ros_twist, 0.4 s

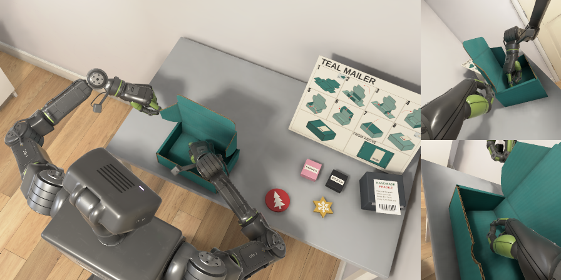R 431 17 807, 3 4 -100, 76 65 5, 0, tips 33 78 95, 28 110 121, 6 40 64, -10 38 59, -22 37 55. L 476 215 911, 13 -40 -91, -30 86 -42, 0, tips 33 -78 95, 26 -104 125, 5 -40 64, -10 -38 59, -22 -37 55. Base. Camera -119 -309 2136, 43 22 -88, 47 -88 1

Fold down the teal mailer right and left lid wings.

right_twist: {linear: {x: -0.001, y: -0.001, z: 0.000}, angular: {x: 0.00, y: 0.00, z: 0.00}}
right_gripper: {position: 0.000}
right_thumb: {thumb_x: 0.000, thumb_y: 0.000, thumb_z: 0.000}
right_index: {index_x: 0.000, index_y: 0.000, index_z: 0.000}
right_middle: {middle_x: 0.000, middle_y: 0.000, middle_z: 0.000}
right_ring: {ring_x: 0.000, ring_y: 0.000, ring_z: 0.000}
right_little: {little_x: 0.000, little_y: 0.000, little_z: 0.000}
left_twist: {linear: {x: -0.046, y: -0.126, z: 0.005}, angular: {x: 0.02, y: 0.00, z: 0.65}}
left_gripper: {position: 0.000}
left_thumb: {thumb_x: 0.000, thumb_y: 0.000, thumb_z: 0.000}
left_index: {index_x: 0.003, index_y: -0.006, index_z: -0.007}
left_middle: {middle_x: 0.000, middle_y: 0.000, middle_z: 0.000}
left_ring: {ring_x: 0.000, ring_y: 0.000, ring_z: 0.000}
left_little: {little_x: 0.000, little_y: 0.000, little_z: 0.000}
cmd_vel: {linear: {x: 0.000, y: 0.000}, angular: {z: 0.000}}
